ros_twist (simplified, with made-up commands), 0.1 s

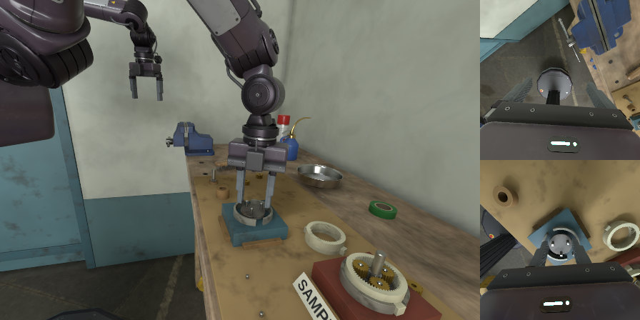R 196 -576 75, 0 0 -100, 10 -100 0, 47. L 511 -35 239, 0 0 -100, 0 -100 0, 110. Base. Camera -196 -670 291, 90 30 -31, 33 -94 6

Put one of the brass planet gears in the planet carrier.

right_twist: {linear: {x: 0.084, y: 0.037, z: 0.061}, angular: {x: 0.00, y: 0.00, z: 0.00}}
right_gripper: {position: 0.047}
left_twist: {linear: {x: 0.000, y: 0.000, z: 0.000}, angular: {x: 0.00, y: 0.00, z: 0.00}}
left_gripper: {position: 0.110}
cmd_vel: {linear: {x: 0.000, y: 0.000}, angular: {z: 0.00}}
